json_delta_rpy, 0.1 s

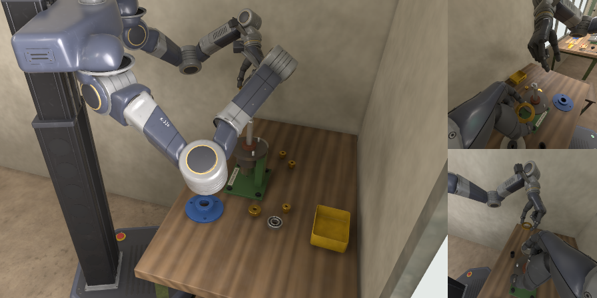R 411 -73 343, -46 21 -86, 43 91 -1, 38, tips 15 10 124, 15 83 125, 6 43 75, -10 40 66, -21 39 60. L 462 90 307, -40 -30 -87, -59 80 0, 27, tips 15 -17 124, 15 -74 126, 6 -45 62, -10 -42 56, -22 -41 51. Base. Camera 248 -970 821, 11 81 -58, 99 -12 2

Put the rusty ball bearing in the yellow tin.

{"right": {"position": {"x": 13.4, "y": 11.2, "z": -12.0}}, "left": {"position": {"x": 0.1, "y": 4.8, "z": -0.1}, "grip": 0.13}}
